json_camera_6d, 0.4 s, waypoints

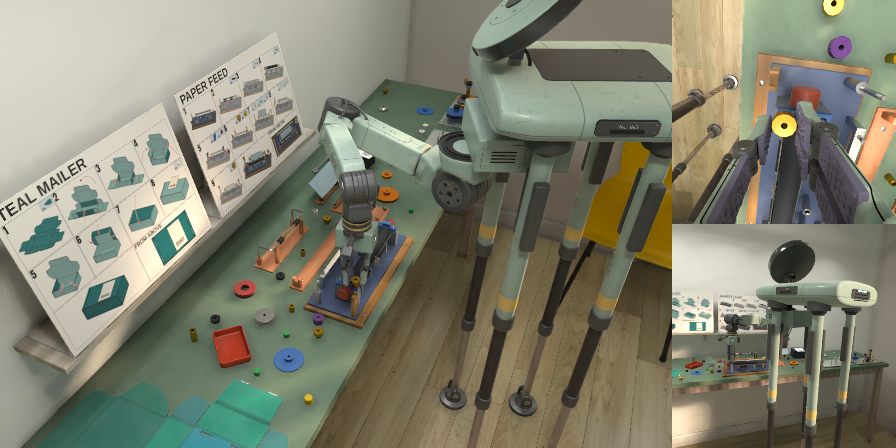R 46 119 1392, 0 80 60, -95 -18 25, 22. Base. Camera 1826, 0 -80 -61
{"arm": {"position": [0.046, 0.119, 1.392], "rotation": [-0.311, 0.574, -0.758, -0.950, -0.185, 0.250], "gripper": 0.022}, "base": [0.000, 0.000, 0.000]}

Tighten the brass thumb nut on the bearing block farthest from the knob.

{"arm": {"position": [0.046, 0.120, 1.391], "rotation": [-0.512, 0.520, -0.684, -0.859, -0.304, 0.412], "gripper": 0.010}, "base": [0.000, 0.000, 0.000]}
